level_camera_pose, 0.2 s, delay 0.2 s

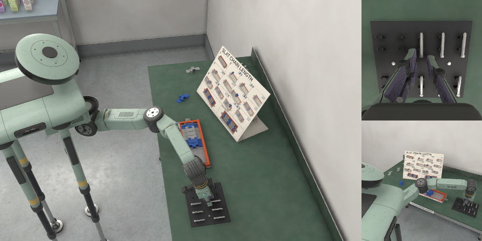R 111 1434 877, 27 96 4, 14 0 -99, 20. Base. Camera 2349, 0 73 68, 100 1 0
R528858469527596504514500401020 B500500500

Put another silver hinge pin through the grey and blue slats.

R528860469527596504514500401016
